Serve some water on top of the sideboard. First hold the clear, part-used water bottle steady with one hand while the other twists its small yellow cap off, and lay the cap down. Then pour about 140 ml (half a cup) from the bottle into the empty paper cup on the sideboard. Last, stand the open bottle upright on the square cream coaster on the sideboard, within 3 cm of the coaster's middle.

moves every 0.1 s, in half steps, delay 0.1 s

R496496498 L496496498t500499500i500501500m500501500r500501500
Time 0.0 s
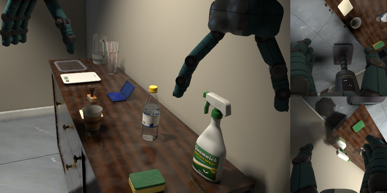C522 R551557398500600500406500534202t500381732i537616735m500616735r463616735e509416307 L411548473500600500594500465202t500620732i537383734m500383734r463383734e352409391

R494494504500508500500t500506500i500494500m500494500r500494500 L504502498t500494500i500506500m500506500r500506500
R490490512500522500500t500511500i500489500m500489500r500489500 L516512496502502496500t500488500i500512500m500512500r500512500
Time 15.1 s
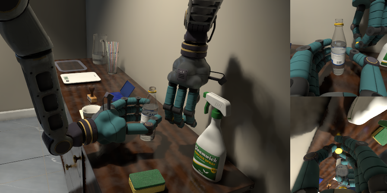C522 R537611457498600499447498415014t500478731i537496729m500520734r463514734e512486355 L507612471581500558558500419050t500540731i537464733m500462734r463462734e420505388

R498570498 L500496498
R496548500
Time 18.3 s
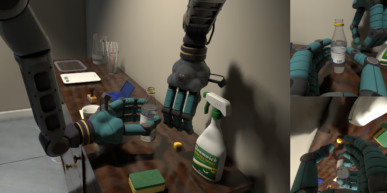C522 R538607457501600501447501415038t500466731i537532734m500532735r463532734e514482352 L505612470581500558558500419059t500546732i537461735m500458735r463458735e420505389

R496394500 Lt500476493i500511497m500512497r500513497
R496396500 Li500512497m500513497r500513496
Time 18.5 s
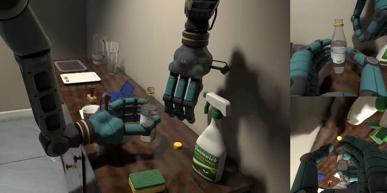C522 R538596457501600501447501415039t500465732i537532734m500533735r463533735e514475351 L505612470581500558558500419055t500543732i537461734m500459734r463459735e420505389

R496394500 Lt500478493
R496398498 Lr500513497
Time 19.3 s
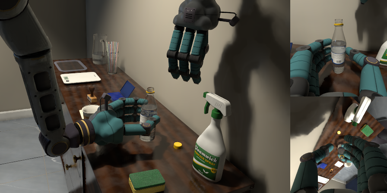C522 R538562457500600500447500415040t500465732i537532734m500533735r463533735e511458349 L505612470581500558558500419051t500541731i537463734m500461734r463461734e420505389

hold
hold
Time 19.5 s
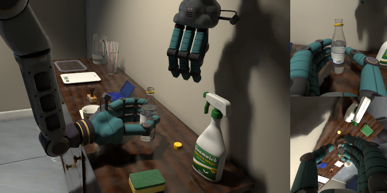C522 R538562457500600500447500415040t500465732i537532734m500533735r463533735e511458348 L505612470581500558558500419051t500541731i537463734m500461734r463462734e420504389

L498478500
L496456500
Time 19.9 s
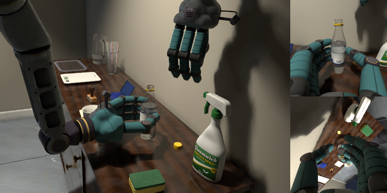C522 R538562457500600500447500415040t500465732i537532734m500533735r463533735e511458348 L505608470581500559559500419051t500541731i537463734m500461734r463461734e420501389

L478408511502504502500e496428504
L465398521504504502500e484420512
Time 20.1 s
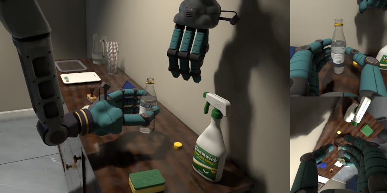C522 R538562457500600500447500415040t500465732i537532734m500533735r463533735e511458348 L503598470581501558558501419051t500541731i537463734m500461734r463462734e420488389

L443412532506506502500e478438517
L427430540508508504500e471458525
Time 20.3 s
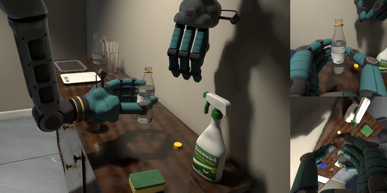C522 R538562457500600500447500415040t500465732i537532734m500533735r463533735e511458348 L499588473582501557557502418051t500541731i537463734m500461734r463462734e418478390

L415452551510510504500e463482535
L408468555512512506500e461506541
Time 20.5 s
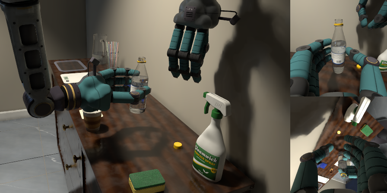C522 R538562457500600500447500415040t500465732i537532734m500533735r463533735e511458348 L491582477584502555554506416051t500541731i537463734m500461734r463462734e414474393

R496496498 L402484555514512508500e459516543
L404484555514510508500e461520541
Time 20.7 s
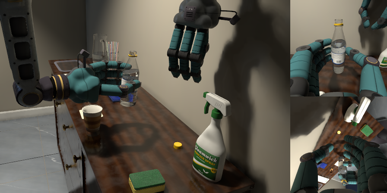C522 R538562457500600500447500415040t500465732i537532734m500533735r463533735e511459348 L483581482586503552551510415051t500541731i537463734m500461734r463462734e412474395

L404488555516508510500e463522537
L404488553518508511500e465526535
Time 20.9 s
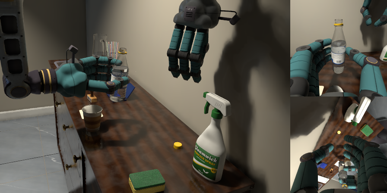C522 R538562457500600500447500415040t500465732i537532734m500533735r463533735e511458348 L470579489588504547546517413051t500541731i537463734m500462734r463462734e406476401

L404486553520506513500e465524533
L404486553520504515500e465520531
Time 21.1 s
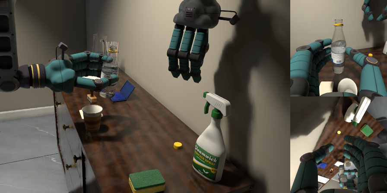C522 R538562457500600500447500415040t500465732i537532734m500533735r463533735e511458348 L463579493589505545543524413051t500541731i537463734m500462734r463462734e404477402

L405490551523504517500e469522527
L409494549527504519500e473530525
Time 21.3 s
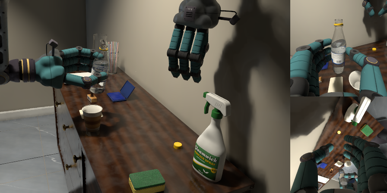C522 R538562457500600500447500415040t500465732i537532734m500533735r463533735e511458348 L452578498590507543539533414051t500541731i537463734m500462734r463462734e400478405

L419510540529504521500e479540521
L433528530531502521500
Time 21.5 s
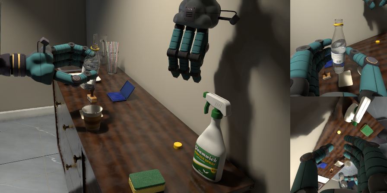C522 R538562457500600500447500415040t500465732i537532734m500533735r463533735e511458348 L440579505590511541532547417051t500541731i537463734m500462734r463462734e396482409

L450550517531500521500
L464562509531500521500
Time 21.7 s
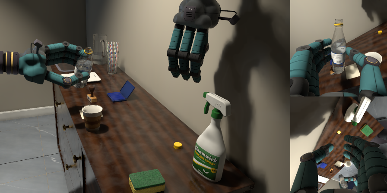C522 R538562457500600500447500415040t500465732i537532734m500533735r463533735e511458348 L435582507590514540527556421051t500541731i537463734m500462734r463462734e395485410

Re494514514 L478576499529498521500e510572496
L488580492527496519500e516574490
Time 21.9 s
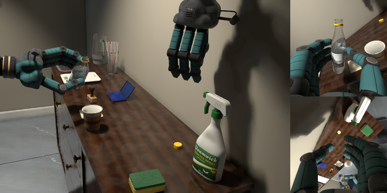C522 R538562457500600500447500415040t500465732i537532734m500533735r463533735e511458348 L430591509589518541519569430051t500541731i537463734m500462734r463462734e395495410

L498572488522496515500e516568488
L502560488518498511500
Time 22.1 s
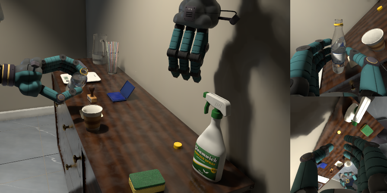C522 R538562457500600500447500415040t500465732i537532734m500533735r463533735e511458348 L429598508588519543515575435051t500541731i537463734m500462734r463462734e396499410

L502544490512498510500
L502526492508496508500
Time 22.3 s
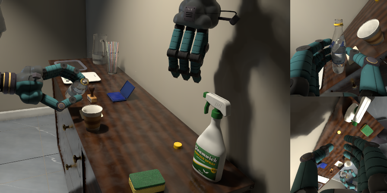C522 R538562457500600500447500415040t500465732i537532734m500533735r463533735e511459348 L430606507588520544512580441051t500541731i537463734m500462734r463462734e397505408

L500510494504498504500
hold
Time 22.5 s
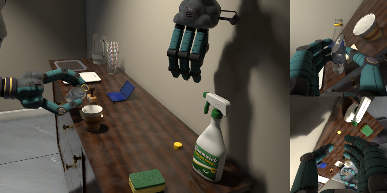C522 R538562457500600500447500415040t500465732i537532734m500533735r463533735e511459348 L430610507586521546510582444051t500541731i537463734m500462734r463462734e398507407

L496496500500500502500
L498496498
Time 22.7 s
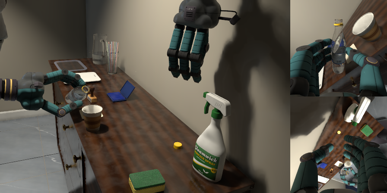C522 R538562457500600500447500415040t500465732i537532734m500533735r463533735e511459348 L430610507586520546510582444051t500541731i537463734m500462734r463462734e398507408

hold
hold
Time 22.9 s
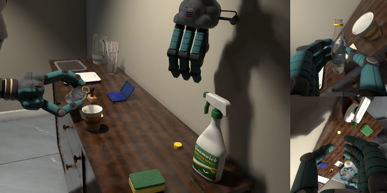C522 R538562457500600500447500415040t500465732i537532734m500533735r463533735e511459348 L430610507586521546510582444051t500541731i537463734m500462734r463462734e399507407

hold
hold
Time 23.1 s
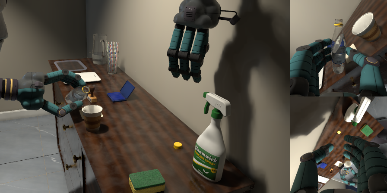C522 R538562457500600500447500415040t500465732i537532734m500533735r463533735e511459348 L430610507586521546510582444051t500541731i537463734m500462734r463462734e399507407

L496496498502500502500
L496504498508500508500
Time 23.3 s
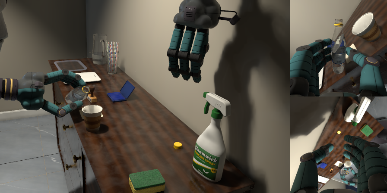C522 R538562457500600500447500415040t500465732i537532734m500533735r463533735e511459348 L430610507586521546510582444051t500541731i537463734m500462734r463462734e399507407

L496510496514500514500
L498504492523500517500
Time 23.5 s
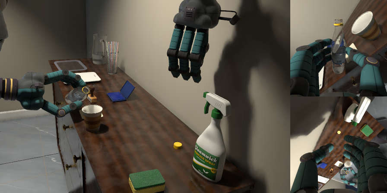C522 R538562457500600500447500415040t500465732i537532734m500533735r463533735e511459348 L430612507585523547506585447051t500541731i537463734m500462734r463462734e400508406

L498494490529500519500e533512471
L498490494527500517500e531514473
